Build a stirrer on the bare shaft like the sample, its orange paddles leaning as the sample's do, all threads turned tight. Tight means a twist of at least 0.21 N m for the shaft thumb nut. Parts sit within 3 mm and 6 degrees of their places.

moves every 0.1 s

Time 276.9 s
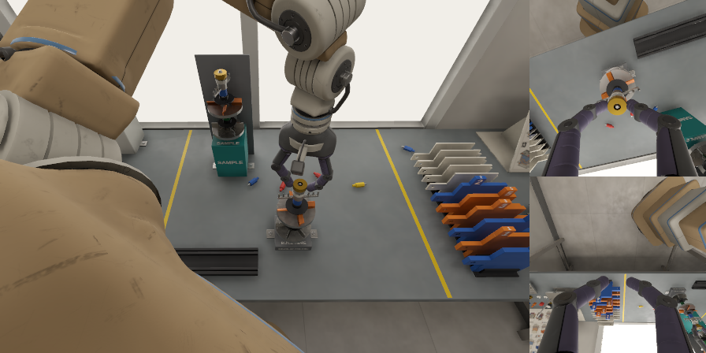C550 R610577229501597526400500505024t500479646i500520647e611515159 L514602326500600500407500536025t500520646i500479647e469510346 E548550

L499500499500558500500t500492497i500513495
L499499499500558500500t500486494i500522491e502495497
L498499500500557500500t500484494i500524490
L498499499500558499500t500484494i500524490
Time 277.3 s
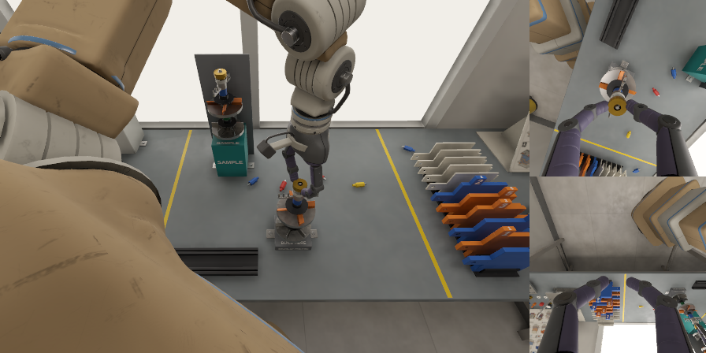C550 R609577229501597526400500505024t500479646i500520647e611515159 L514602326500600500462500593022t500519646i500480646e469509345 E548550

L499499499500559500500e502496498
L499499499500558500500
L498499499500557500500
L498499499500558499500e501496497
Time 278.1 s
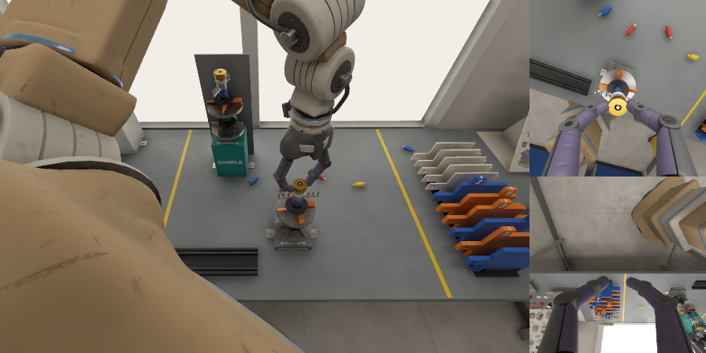C550 R609577229501597526400500505024t500479646i500520647e611515159 L514602326500600500595500530022t500519646i500481646e469506343 E548550

L498499499500557500500
L498499499500558500500
L498499499500558500500e500504502
L498499499500558500500
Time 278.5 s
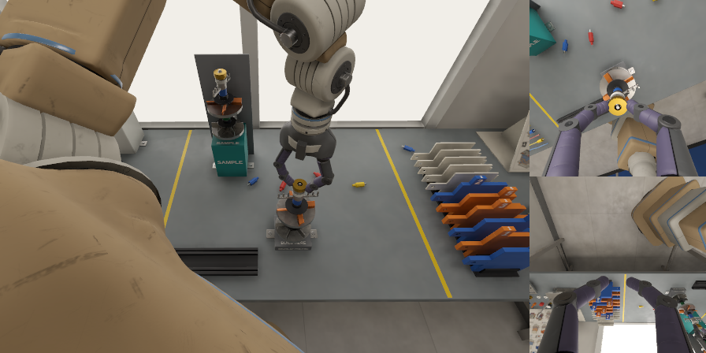C550 R609577229501597526400500505024t500479646i500520647e611515159 L515602326500600500591500458022t500519646i500481646e469505343 E548550

L498499499500557500500
L498499499500558500500
L498499499500558500500
L498499499500558500500e502496497
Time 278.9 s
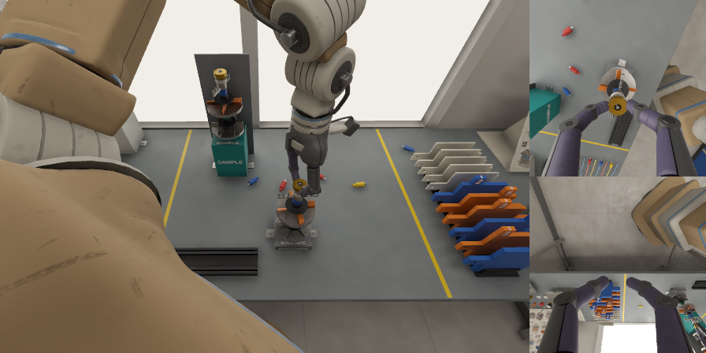C550 R609577229501597526400500505024t500479646i500520647e611515159 L515602326500600500522500402022t500519646i500481646e469505343 E548550

L498499500500558500500
L498499500500558500500
L498499500500553500500
L498499500500534500500
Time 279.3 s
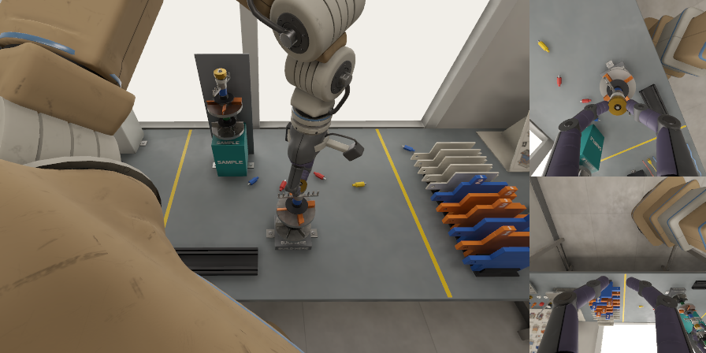C550 R609577229501597526400500505024t500479646i500520647e611515159 L515602326500600500454500411022t500519646i500481646e470503342 E548550

L498499500500514500500
hold
hold
Lt500487495i500517493
L498499500500498500500t500496498i500506498e502497498
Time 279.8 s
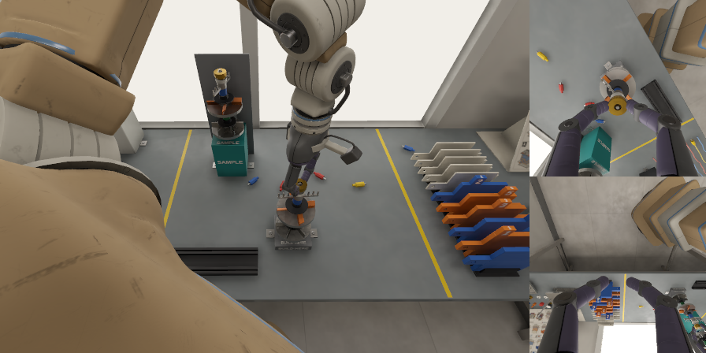C550 R609577229501597526400500505024t500479646i500520647e611515159 L515602326500600500444500417022t500519646i500481646e470503342 E548550

L498499500500492500500t500501500i500499500
L498498500500483500500t500503500i500497500
L498499500500467500500t500505500i500496500
L499499500500452500500t500504500
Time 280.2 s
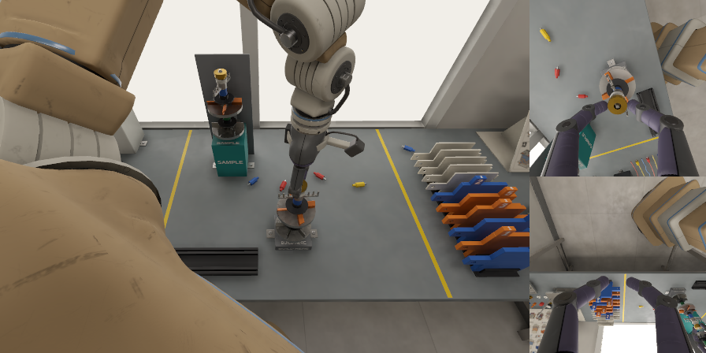C550 R610577229501597526400500505024t500479646i500520647e611515159 L514602326499600500475500403029t500523646i500477646e470503342 E548550

L499499499500444499500
L499499499500442499500t500501500e500503502
L499499499500442500500t500501500i500499500
L499498500500443500500
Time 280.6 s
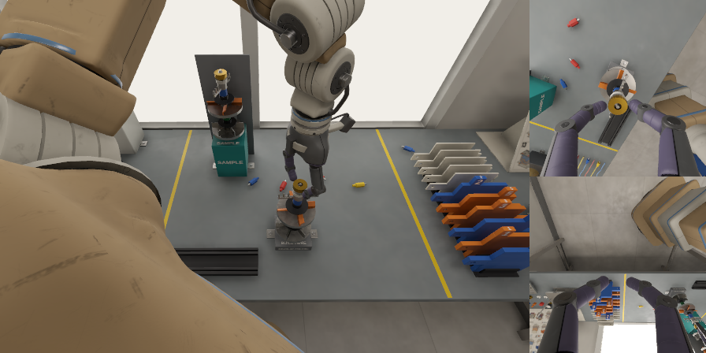C550 R610577229501597526400500505024t500479646i500520647e611515159 L515602326500600500554500416033t500525646i500476646e469505343 E548550

L499498500500443500500
L498499500500443500500
L499499499500443500500e502502500
L499499499500442500500
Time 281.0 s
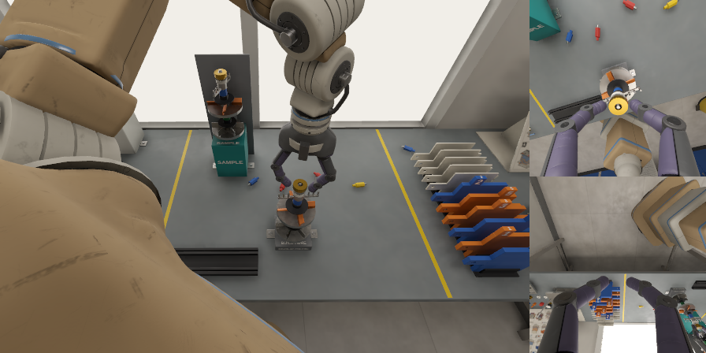C550 R610577229501597526400500505024t500479646i500520647e611515159 L515602326500600500599500483034t500526646i500476646e469507344 E548550

L499499499500443500500
L498499500500442500500
L499499500500442500500
L499499500500442500500e502502500
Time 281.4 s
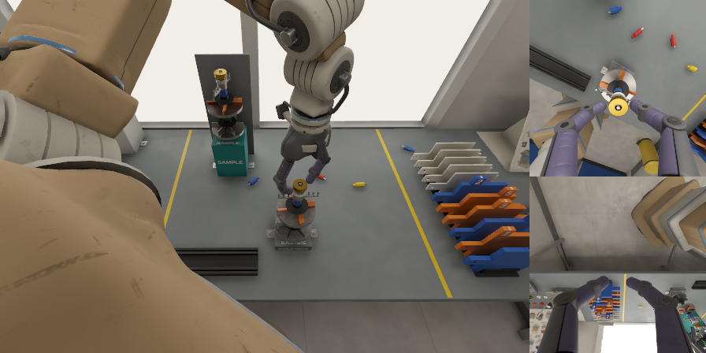C550 R610577229501597526400500505024t500479646i500520647e611515159 L515602326500600500580500561034t500526646i500475646e469509345 E548550

L499498499500442500500
L498498499500442500500
L499499499500442500500
L499499500500441500500e502503501
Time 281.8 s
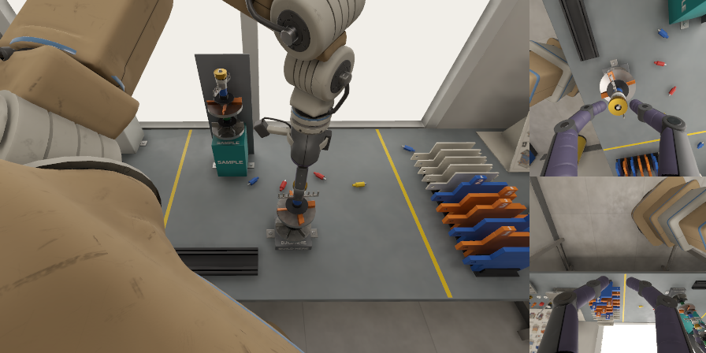C550 R610577229501597526400500505024t500479646i500520647e611515159 L515601326500600500509500600034t500526646i500475646e469510346 E548550

L499499500500442500500
L498499499500442500500
L498499499500441500500
L499499499499442500500e501502501
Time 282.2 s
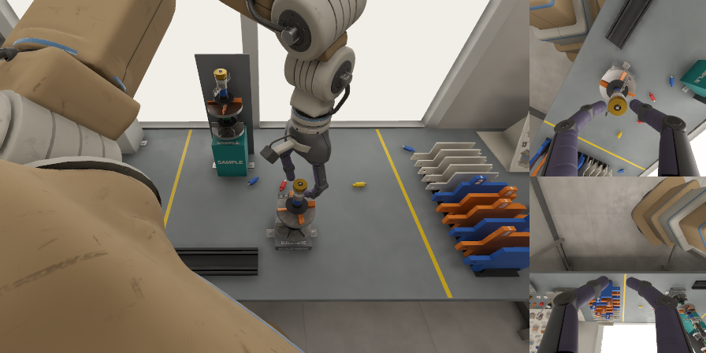C550 R610577229501597526400500505024t500479646i500520647e611515159 L514601326500600500432500574034t500526646i500475646e469512346 E548550

L499499500500443500500
L499498500500443500500
L499499500500443500500e501499499
L499499499500443499500e500494497
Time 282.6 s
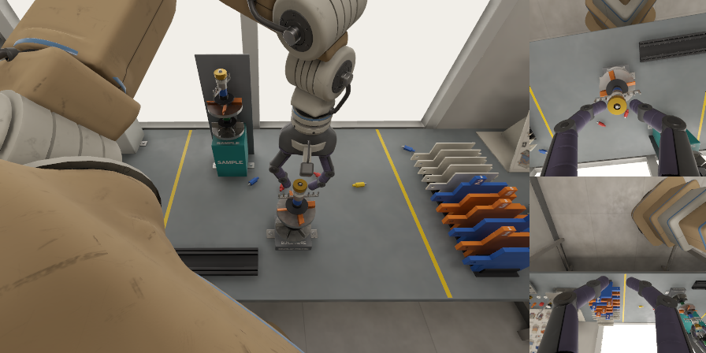C550 R610577229501597526400500505024t500479646i500520647e611515159 L515602326500600500400500510034t500526646i500475646e469512346 E548550

L499498499500443500500
L498498499500447500500
L499499500500465500500
L498499500500486500500
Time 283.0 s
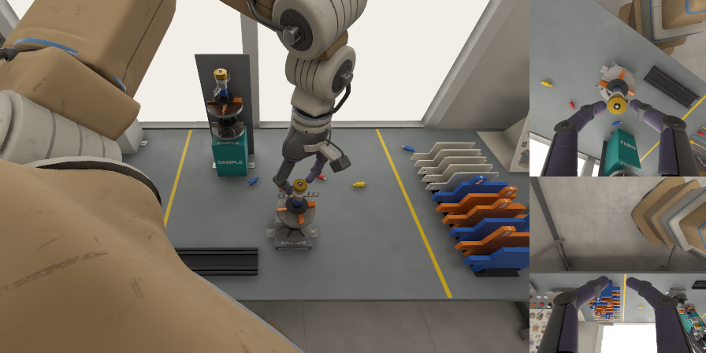C550 R610577229501597526400500505024t500479646i500520647e611515159 L515601326500600500418500442034t500526646i500475646e469512346 E548550

hold
L499499499
Lt500495500i500504500
L499499499500502499500
L499499499500505499500i500504500
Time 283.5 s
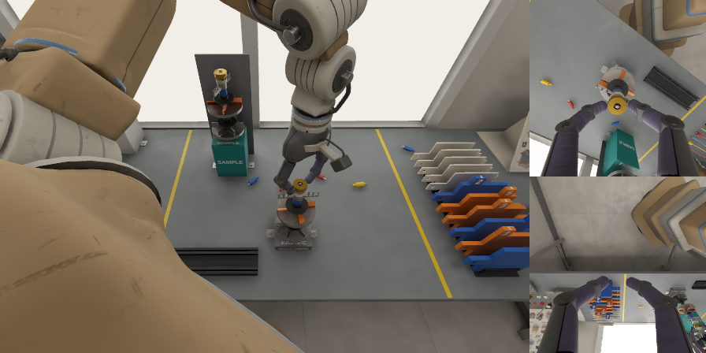C550 R610577229501597526400500505024t500479646i500520647e611515159 L515601326500600500418500442030t500523646i500477646e469512347 E548550

L499499500500512500500t500495500i500505500
L499499500500522500500i500499500e503496497
L499499500500536500500t500497499i500504499
L499499499500549500500t500492496i500513495
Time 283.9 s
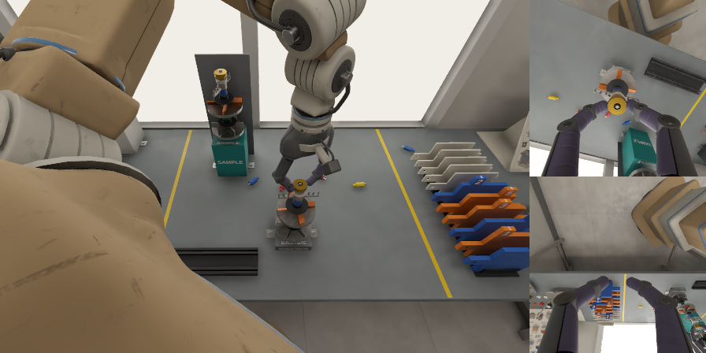C550 R610577229501597526400500505024t500479646i500520647e611515159 L515601326500600500407500463025t500520646i500478647e469511346 E548550

L499499500500556500500t500486494i500522491
L499499500500558500500t500485494i500523491e501496498
L499498499500557500500t500484494
L498498499500557500500
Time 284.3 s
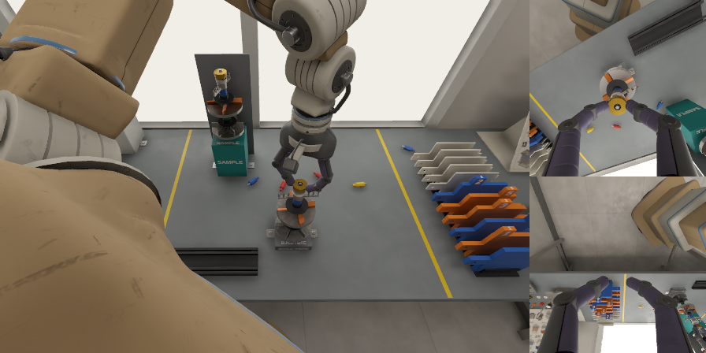C550 R610577229501597526400500505024t500479646i500520647e611515159 L515601326500600500413500548021t500519645i500481646e469509345 E548550

L499499499500558500500e502496498
L499498499500556500500
L499498499500557500500
L499499499500558499500e500496498
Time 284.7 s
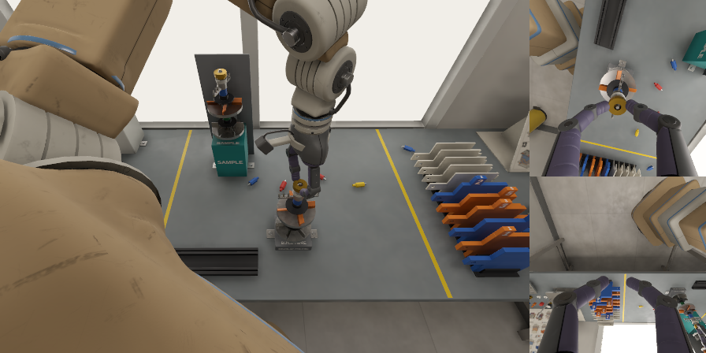C550 R610577229501597526400500505024t500479646i500520647e611515159 L515602326499600500476500597021t500519645i500481646e469508345 E548550

L499498499500557499500
L498498499500557500500
L499499499500557500500
L499499499500558500500e502495497
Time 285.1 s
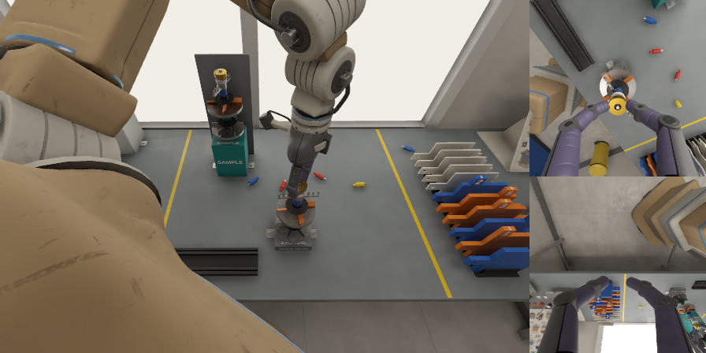C550 R609577229501597526400500505024t500479646i500520647e611515159 L515602326500600500555500583021t500519646i500481646e469507344 E548550

L498498499500556500500
L498498499500557500500
L498499499500557500500
L498499499500557500500
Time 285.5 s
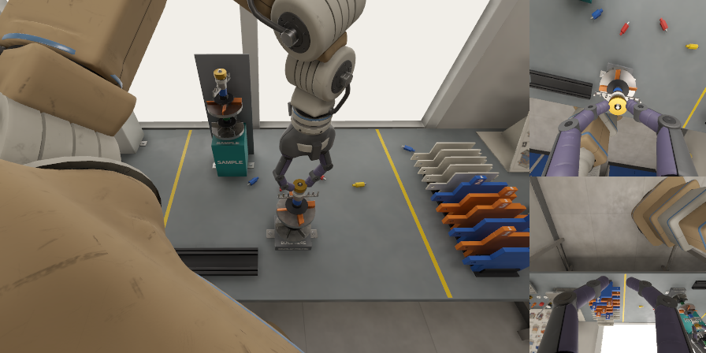C550 R609577229501597526400500505024t500479646i500520647e611515159 L515602326500600500599500517021t500519646i500481646e469505343 E548550

L498498499500557500500
L498498499500556500500
L498499499500557500500
L498499499500557500500
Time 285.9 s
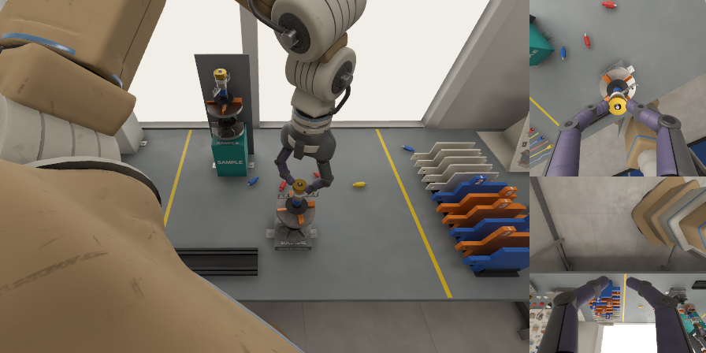C550 R609577229501597526400500505024t500479646i500520647e611515159 L515602326500600500580500440021t500519646i500481646e470505342 E548550

L498498499500556500500
L498499499500557500500
L498499500500557500500e499506504
L498498500500558500500
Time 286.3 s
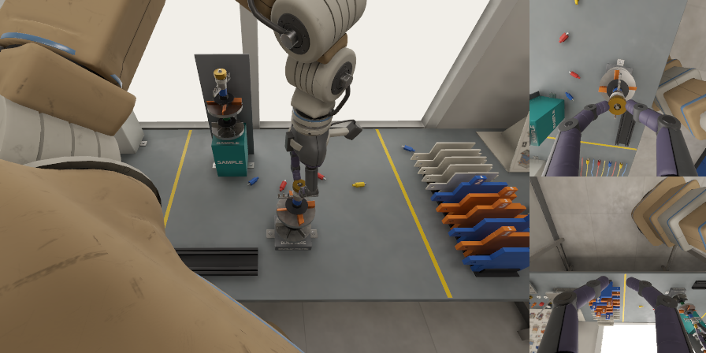C550 R609577229501597526400500505024t500479646i500520647e611515159 L515602326500600500512500401021t500519646i500481646e470505343 E548550

L498499500500558500500
L498499500500553500500
L498498500500535500500
hold
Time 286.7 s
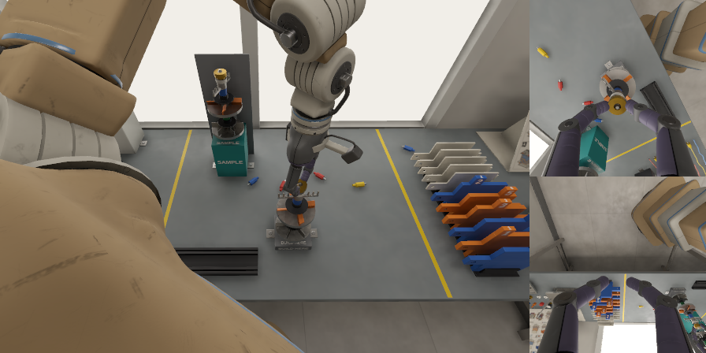C550 R609577229501597526400500505024t500479646i500520647e611515159 L515602326500600500445500417021t500519646i500481646e469505343 E548550

L498499500500502500500
hold
Lt500488496i500517494
Lt500496499i500506499
L498498500500498500500t500501500i500499500
L498499500500492500500t500503500i500497500
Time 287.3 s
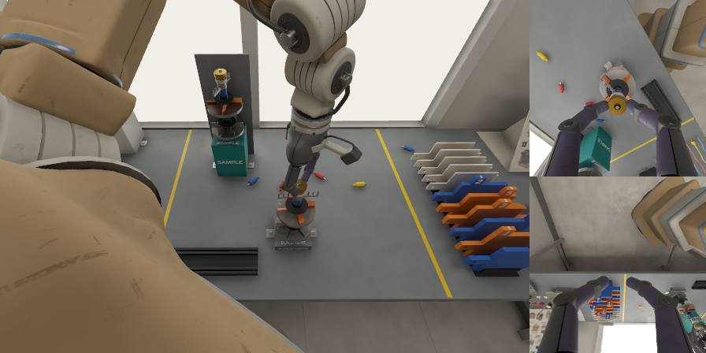C550 R609577229501597526400500505024t500479646i500520647e611515159 L515602326500600500444500417023t500520646i500480647e469505343 E548550

L499499500500483500500t500504500i500496500
L499499500500467500500e502501500
L499499499500452500500t500503500i500498500
L499499499500444499500
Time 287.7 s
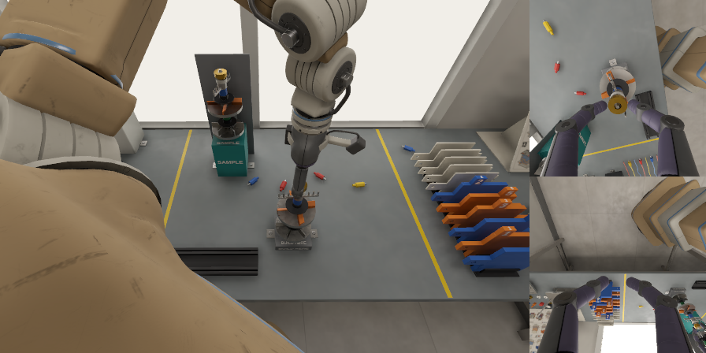C550 R610577229501597526400500505024t500479646i500520647e611515159 L515602326500600500484500401031t500524646i500476647e470506343 E548550

L499499500500442499500t500502500i500499500
L499499500500442500500e501503502
L498499500500443500500
L499499499500443500500
